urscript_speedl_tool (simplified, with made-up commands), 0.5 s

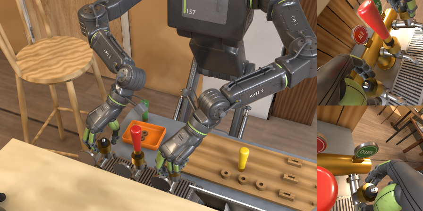R -174 830 802, -1 100 0, -89 0 -45, 40, tips 15 19 124, 23 74 126, 6 75 125, -10 40 66, -22 39 60. L 25 831 713, 0 100 1, 89 0 46, 40, tips 15 -19 125, 24 -74 126, 6 -74 125, -10 -40 66, -21 -40 59. Base. Camera 985, -1 65 76, 100 2 0

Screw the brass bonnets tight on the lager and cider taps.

right: speedl(in_tool([-0.002, 0.000, 0.001, 0.00, 0.01, -1.48]), a=5)
right: rq_move(147)
right: set_thumb([0.000, 0.000, 0.000])
right: set_index([0.000, 0.000, 0.000])
right: set_middle([0.000, 0.000, 0.000])
right: set_ring([0.000, 0.000, 0.000])
right: set_little([0.000, 0.000, 0.000])
left: speedl(in_tool([-0.001, -0.001, 0.000, 0.01, 0.00, -1.48]), a=5)
left: rq_move(148)
left: set_thumb([0.000, 0.000, 0.000])
left: set_index([0.000, 0.000, 0.000])
left: set_middle([0.000, 0.000, 0.000])
left: set_ring([0.000, 0.000, 0.000])
left: set_little([0.000, 0.000, 0.000])
set_base([0.000, 0.000, 0.000])
